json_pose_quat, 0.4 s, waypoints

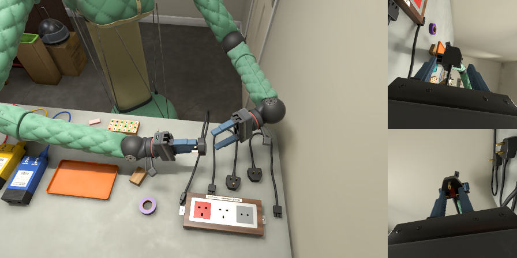R 833 -97 159, 59 78 20, 13 16 -98, 28. L 860 -28 173, -12 -98 -18, -13 -16 98, 70. Camera 1160 -330 802, -48 34 -81, 55 83 2
{"right": {"position": [0.833, -0.097, 0.159], "rotation": [0.735, -0.597, 0.202, -0.249], "gripper": 0.028}, "left": {"position": [0.860, -0.028, 0.173], "rotation": [0.641, 0.763, -0.087, -0.004], "gripper": 0.070}}

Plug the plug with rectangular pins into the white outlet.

{"right": {"position": [0.833, -0.094, 0.159], "rotation": [0.733, -0.601, 0.205, -0.245], "gripper": 0.000}, "left": {"position": [0.860, -0.027, 0.173], "rotation": [0.637, 0.766, -0.087, -0.003]}}
